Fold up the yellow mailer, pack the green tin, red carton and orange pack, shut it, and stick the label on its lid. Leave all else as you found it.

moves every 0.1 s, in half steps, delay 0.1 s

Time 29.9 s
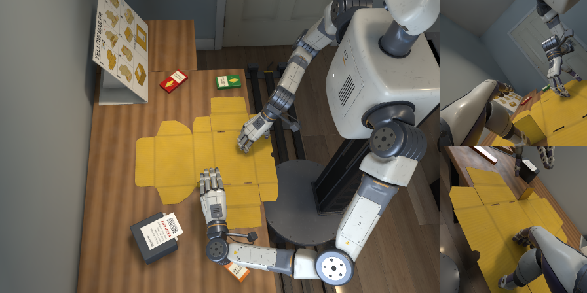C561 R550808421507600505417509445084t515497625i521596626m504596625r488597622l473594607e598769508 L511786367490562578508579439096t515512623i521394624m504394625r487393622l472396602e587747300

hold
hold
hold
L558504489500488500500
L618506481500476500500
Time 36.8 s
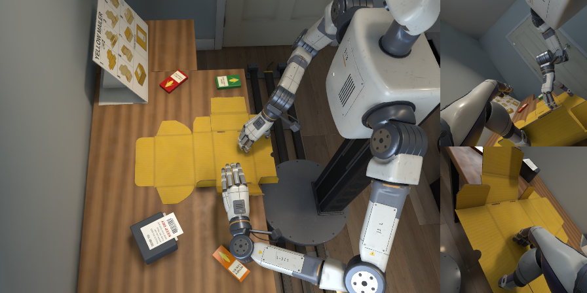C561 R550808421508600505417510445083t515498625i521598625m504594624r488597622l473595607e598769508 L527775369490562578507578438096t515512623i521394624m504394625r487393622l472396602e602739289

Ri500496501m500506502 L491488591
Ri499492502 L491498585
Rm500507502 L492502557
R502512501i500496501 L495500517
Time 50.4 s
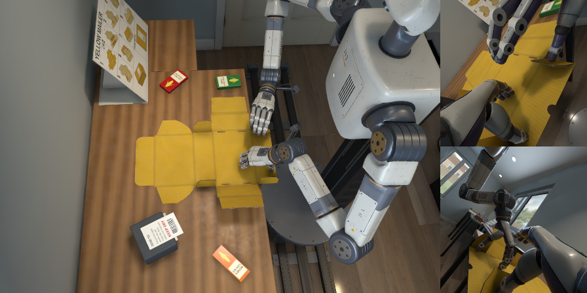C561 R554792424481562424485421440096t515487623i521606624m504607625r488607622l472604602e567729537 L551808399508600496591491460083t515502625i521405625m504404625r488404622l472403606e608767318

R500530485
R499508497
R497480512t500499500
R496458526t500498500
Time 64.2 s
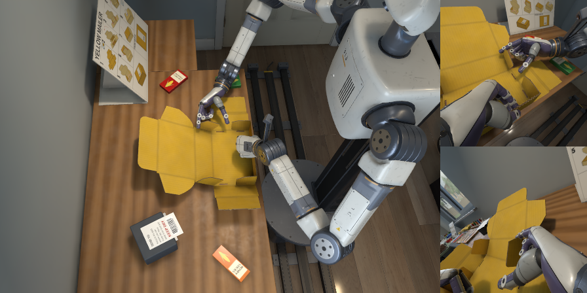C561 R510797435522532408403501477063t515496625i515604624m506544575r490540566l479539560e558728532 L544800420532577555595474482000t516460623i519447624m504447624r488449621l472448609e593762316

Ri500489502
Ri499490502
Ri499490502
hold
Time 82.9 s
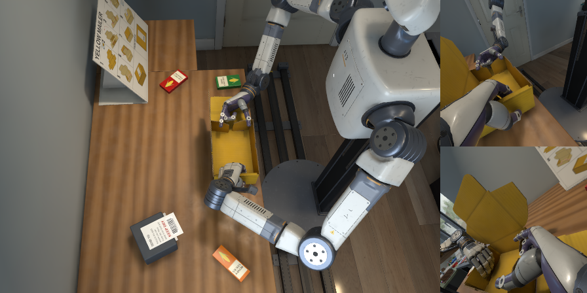C561 R528795433505513401400500495061t520495624i517597626m506544573r490540565l478539558e574737536 L535805381538592508495511401015t519461623i522430625m505432625r488434621l473434609e579751310

L500500500i500505500
Lt501495498m500502499r500502500
L500502500498500499500t498492497i498507498m499503499r500503500l499502500
L500506500494500500500t499479491i498514495m500506498
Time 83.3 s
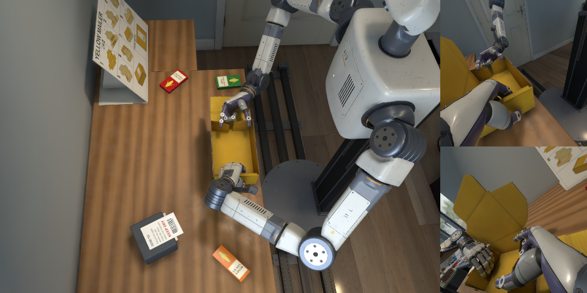C561 R528795433505513401400500495061t520495624i517597626m506544573r490540565l478539558e574737536 L535805381538592508495510401014t519461623i522432626m505433625r488435621l473434609e579751310

Lt502469483i498520493m500509497r500504499
L498502499502500501500r500505498
L498500499511500500500t503470483m500508497
L498500499518500499500t503475486i500517494m500506498l500501500
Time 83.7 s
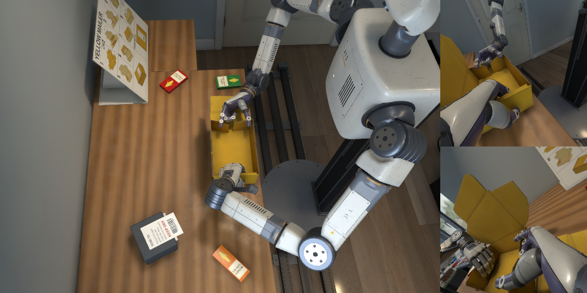C561 R528795433505513401400500495061t520495624i517597626m506544573r490540565l478539558e574737536 L535806380538592507495510401003t517455621i521437624m504438623r488439620l472436609e579751310

L498500499522500498500i500518493l500502500e507504499
L498500499524500499500
L498500499522500500500r500501500
L498500499516500498500
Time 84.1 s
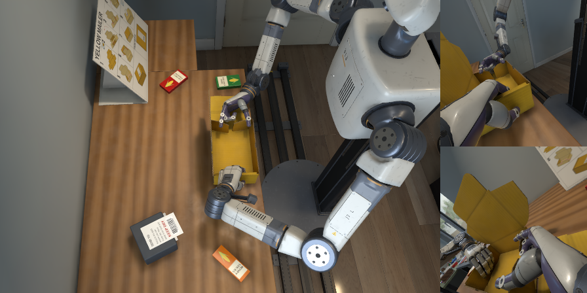C561 R528795433505513401400500495061t520495624i517597626m506544573r490540565l478539558e574737536 L535805380538590521495524403003t518455621i522436625m504438624r488440620l472437609e581752310

L498500499512500498500
hold
Lr500502500l500501500
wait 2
L498512499
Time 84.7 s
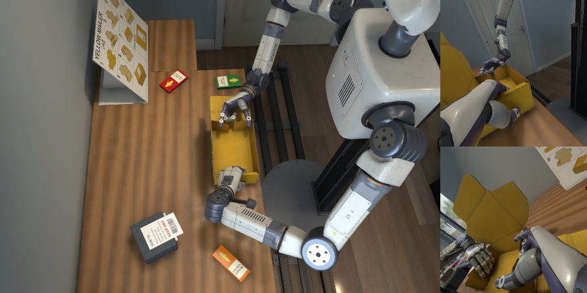C561 R528795433505513401400500495061t520495624i517597626m506544573r490540565l478539558e574737536 L535806381539589525494530405003t519455621i522436625m504439623r488441620l472437609e582753310

L498524499
L498532499t501476487r500502500l500501500
L500540500
L500540500t499476486
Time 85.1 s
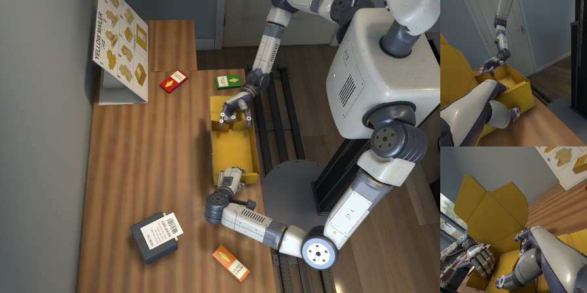C561 R529795433505513401400499495060t520496624i517598626m506544573r490540565l478539558e574737536 L535807380538589526493530405002t521454620i522436625m504439623r488442620l472437609e581754311

hold
L502538501t498477487i498519493r501500500
hold
hold
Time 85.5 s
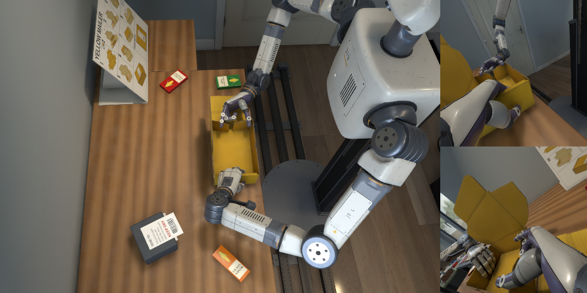C561 R529795433505513401400499495059t520497625i516598626m506544573r490540565l478539558e574737536 L535808380536590526491531405001t523453619i522436625m504439623r488442621l473437609e581754312

Lr500502499l500502500
R496496498 L502534501
R497472501 L502528501499494493500
R498452521 L502522501500496496500
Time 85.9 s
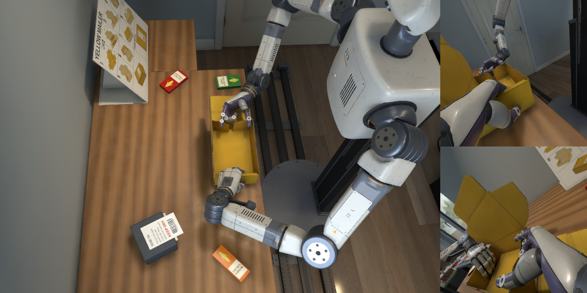C561 R529795433505513401400500495059t519497625i516598626m506544573r490540565l478539558e574737536 L535808380536590525491531405001t523453619i522435625m504439623r488442621l473438609e581754312

R497442555t499499500i500501499m500500501r500500501l500500501 L501518498
R498446575500498504500 L501516498
R497462561501496507500m500500501
R497484529i500501500 L500516500
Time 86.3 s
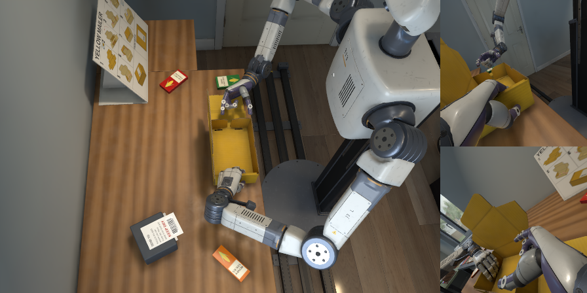C561 R529784442505514401400499495059t515496624i515597625m506544574r490540565l478539559e579726544 L535808380536590526491531405001t523452619i522435625m504438624r488442621l473439609e581754311

hold
R497502497500500500500
hold
hold
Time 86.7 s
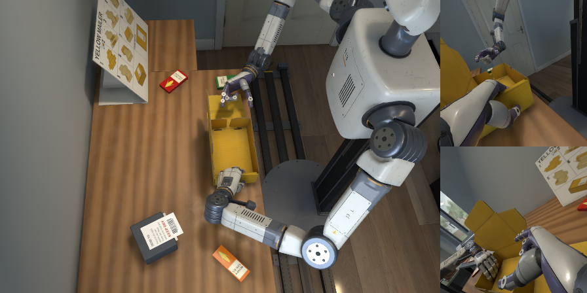C561 R529781446506514401400496494060t515496624i515598625m506544574r490540566l478539559e580723546 L534808381536589526492531405001t523452619i522435625m504438624r488442621l473439609e582754311

L498502499500500500500
hold
Ll500499500
hold
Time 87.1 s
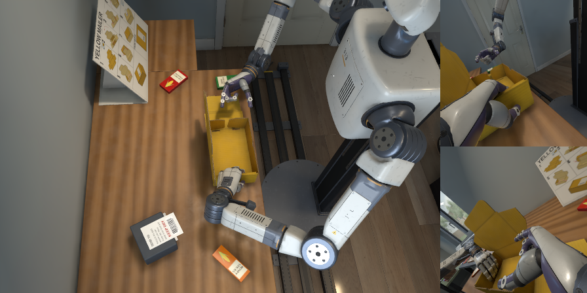C561 R529782446506514401400497494060t515496624i515598625m506544574r490540566l478539559e580723546 L534807380536590526492531405001t522452619i522434625m504438624r488442620l473439609e582754311

hold
R499494513501500503500 L504510502501500498500
R498488527503498508500 L506516500500500496500
R498480542508494518500 L506516500
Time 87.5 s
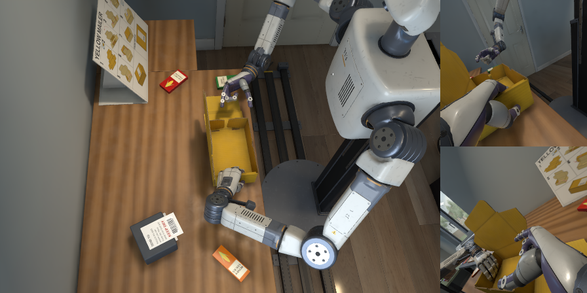C561 R529781447506515401400496494060t515496624i515598625m506544574r490540566l478539559e580722546 L534807381536589526492531405001t522452619i522434625m504439624r488442620l473438609e582754311

R495474550512490529500 L506516500
R493470553517488539500
R493472549520486547500
R494476543522484557500
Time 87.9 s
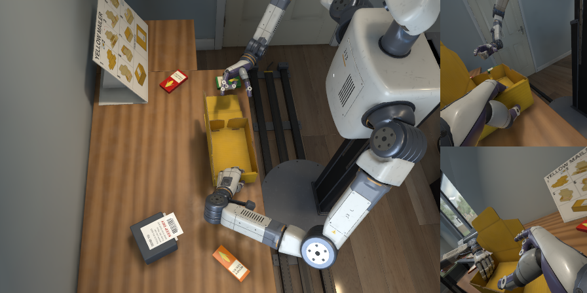C561 R529776456508524403403478487060t515496624i515598625m506544574r490540566l478539559e583715550 L534808381537589526492531405001t522452619i522434625m504439624r488442620l473438609e581754312

R496478537526480564500
R496480531529478572500
R497482524532476580500
R498488514536474586500
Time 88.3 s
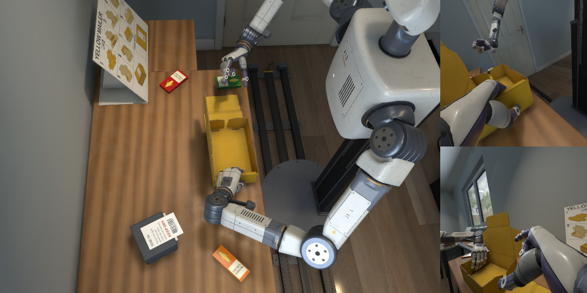C561 R528772465504545411426442467060t515496624i515598625m506544574r490540566l478539559e586710552 L534808381537589526492531405001t522452619i522434625m504439624r488442620l473438609e581754312

R501492509536474586500
R498496504524482557500
R497498501510492523500
R498500499
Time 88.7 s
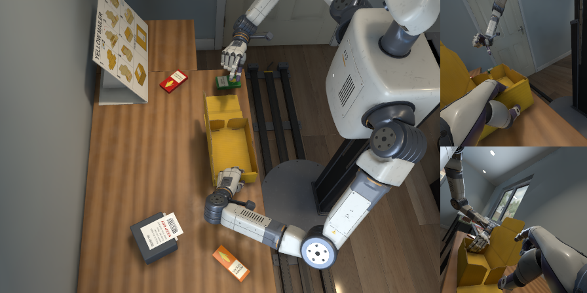C561 R527771468488563423471424442060t515496624i515598625m506544574r490540566l478539559e587707553 L534808381537589526492531405001t522452619i522434625m504439624r488442620l473438609e581754312

hold
hold
Rm500500501
Rt500498500i502502500m499501512r500500503l501499501
Rt500495500i504505500m498512533r500501525l502496513
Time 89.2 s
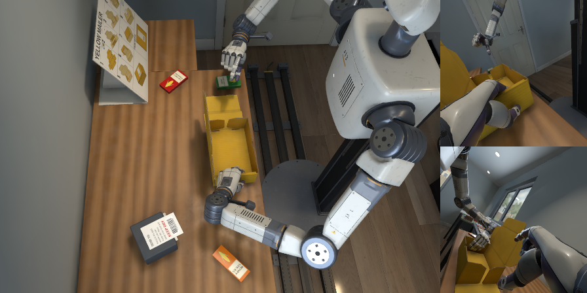C561 R527771468487563424473424441060t515496624i515598625m506544575r490540566l478539559e587707553 L534808381537589526492531405001t522452619i522434625m504439624r488442620l473438609e581754312

Rt500493499i505507499m498541547r497526551l499509538
Rt500494499i504505499m499554539r494557551l494540547
Rm500545518r496564530l492567528
Rm500528503r501543506l494552508
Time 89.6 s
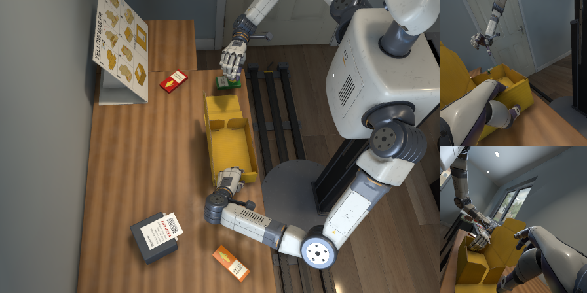C561 R527771468487563423473424441093t515489623i521605624m504587626r486576622l475559606e587707553 L534808381537589526492531405001t522452619i522434625m504439624r488442620l473438609e581754312

Rm500513499r503516498l498530493
Rr502506499l500509496
hold
R497502507497498501500t500516501i500489501m500489499r500489500l501494503 L507516499502500496500
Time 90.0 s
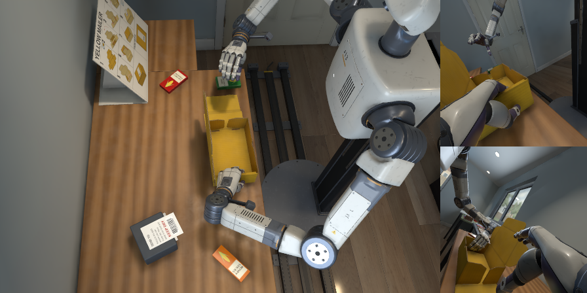C561 R527771468487563423473423441096t515488623i521606624m504606626r488606622l472603603e587707553 L534808381537589526492531405001t522452619i522434625m504439624r488442620l473438609e581754312

R494502521493492506500r500488500 L506516496505502498500
R494502532492488510500t500514501i500487501m500489500r500490499l500493504 L505518493510504497500
R493504534491488511500i500489500m500487500r500490499l500494503 L504518491513504499500
R494504530492490510500t500506500i500490500m500494500r500490500l500493503 L503518486518504499500
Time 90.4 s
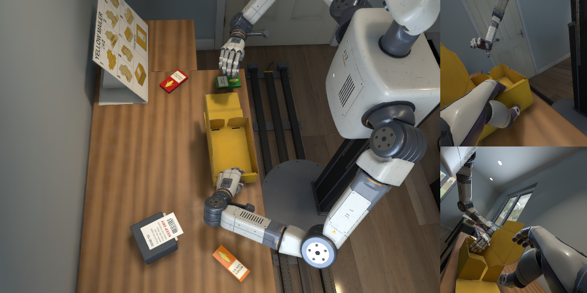C561 R527771472489559420480420444075t515504624i521592626m504594625r488594622l472596606e586708552 L534808380537588530491536407001t522452619i522434625m504438624r488442620l473438609e582755312

R494502530495492507500t500511500i500498500m500499500r500495500 L502518484522504500500
R494506530500494506500t500503500i500498500m500497500r500496500l500496501 L500518485522504498500
R495516528501494507500t500509500i500494500m500495500l500496500 L501518487520502497500
R498532527t501520497i500486499m500490499r500498500 L500518489518502499500t499480489i499523492m500507497l500501500
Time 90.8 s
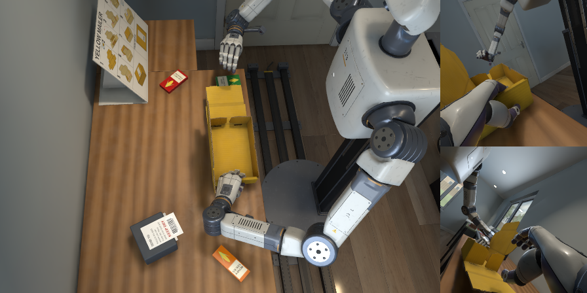C561 R526771479490556418488417445061t515511625i521586626m504588625r488586621l472589609e584710552 L534808378536583543488550414001t522451619i522433625m504438624r488442620l473438609e582756314

R498548527503496503500t500502500i500499500m500499500l500499500e480520490 L500518489516502498500
R500564526505496504500t499492500i500505500m500501500e476526486 L499516491514502497500
R501572524506498502500 L500516494512502496500
R503562519506498500500 L500516496508502497500
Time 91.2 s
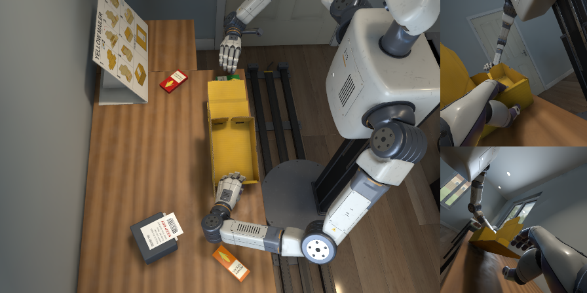C561 R526782485490557419493418443054t515514624i521583626m504584625r488585621l472587609e581714550 L534809377535577553487560421001t523451619i523433626m503437624r488441621l473439609e583758316

R500532511t500497500 L502514496503502497500
R497510503502500501500
hold
hold
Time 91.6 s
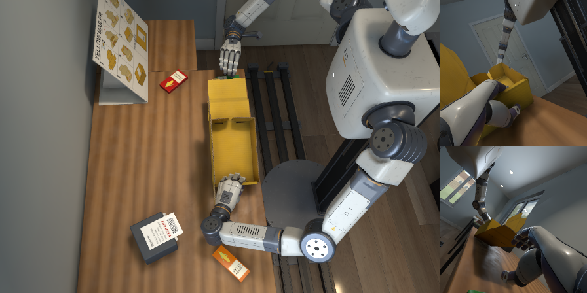C561 R527788487490559420493419441060t515509624i521584626m504584625r488585621l472587609e579718548 L534809377535575556486563423001t523451619i523433626m503437624r488441621l473439609e582759317

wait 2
R492498473503498508500
R489492448507494516500 L501514498495502496500
R491482442506496513500 L501512498
R498476456503498503500 L500512500491500496500
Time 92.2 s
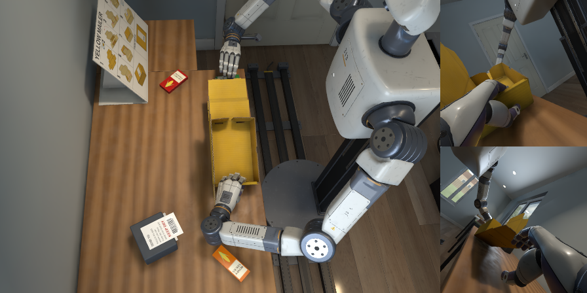C561 R526787482488560421499420440060t515509624i521584626m504584625r488585621l472587609e578718547 L534809377535576555486562423001t523451619i523433626m503437624r488441621l473439609e582758317

R499486470498498495500 L500510504476500495500
R500504472493498491500 L501508509462502493500
R502522451487498488500 L500508511452502491500
R503528430484496491500 L500510511452500491500e482478486
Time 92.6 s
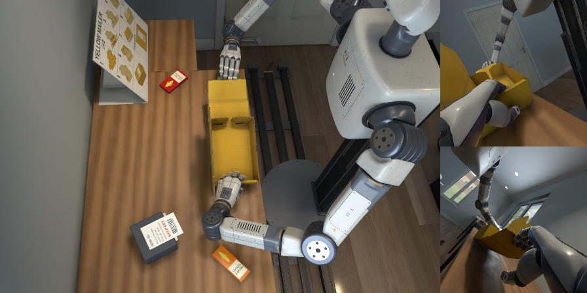C561 R526785474490559420499420440060t515509624i521584626m504584625r488585621l472587609e578717547 L534808378536582544487551415001t523451619i523433626m503437624r488441621l473439609e582757315

R501516418489486495500m499501501 L502514505468500494500
R497502417495476496500 L501518498484502496500
R496492419501476498500
R500490420504484500500 Lt497480488i497522492l500499500
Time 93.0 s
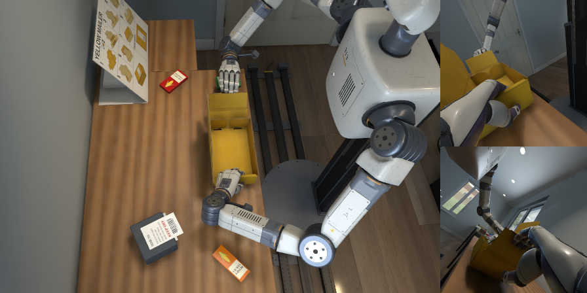C561 R527787459500553415500415447060t515509624i521584626m504585626r488585621l472587609e571726541 L534808379537589526488532406001t523451619i523433626m503437624r488441621l473439609e580754313

R502494421510490502500e470498484
R503498424514494502500m501500500
R502506432523498501500
R502514441532500502500i501501500
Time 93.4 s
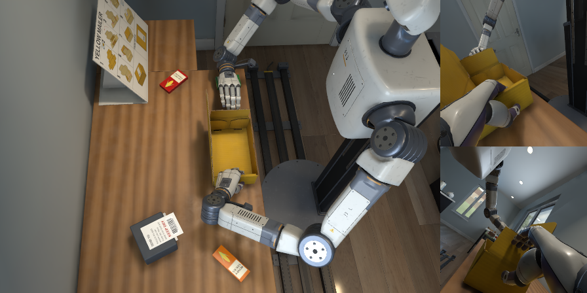C561 R528786443508558419506418442060t515509624i521584626m504585626r488585621l472587609e564727537 L534808379538589525487532406000t522450619i520433625m503437624r488441621l472438609e579754313

R503520456548500504500m500501500
R501520466561500505500
R499518476564500507500i500499500
R497518481560500507500
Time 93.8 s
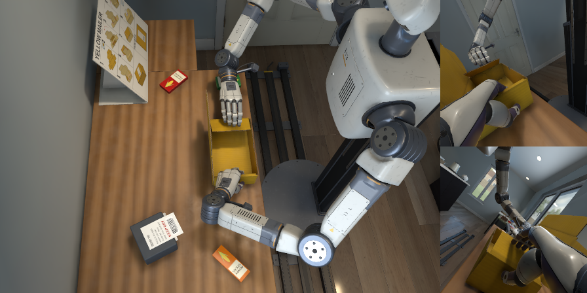C561 R529790434506581441508441420060t515509624i522585626m504584625r488585621l472587609e558720536 L534808379538589525487531406000t522450619i520433625m503437624r488441621l472438609e579754313

R495512491539502505500m500501500
hold
R497502501503500499500
hold
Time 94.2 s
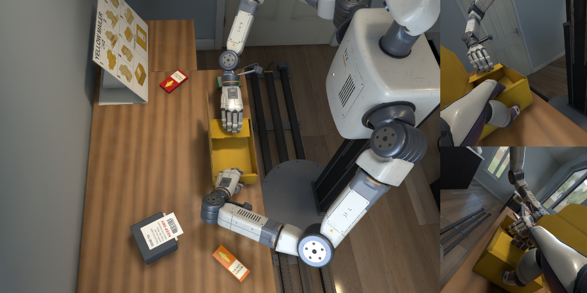C561 R529793433503594466509466406061t515509624i521584626m504586625r488585621l472587609e549708531 L534808379538589524486531406000t522450619i520433625m503437624r488441621l472438609e579754313

hold
hold
R499514491523500501500t500511500i500489500m500488500r500489500l500489500
R501526487544500503500
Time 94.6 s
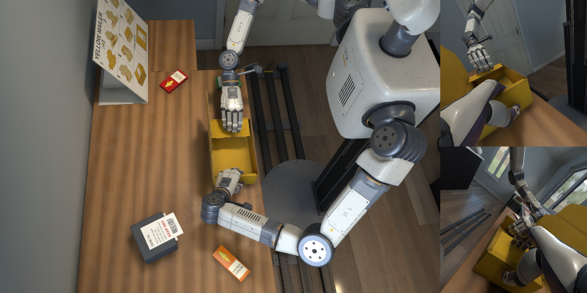C561 R529793433503594466509466407061t515509624i521584626m504586625r488585621l472587609e549708531 L534808379538589524487531406000t522450619i520433625m503437624r488441621l472438609e579754313

R497526492548500504500i500494500m500489500r500495500
R496524500539500505500t501508499m500502500r499500500l500501500
R494528504527500502500t502522495i499493498m500500499r500502500
R495534507517500500500t502519496i499493498e476488453
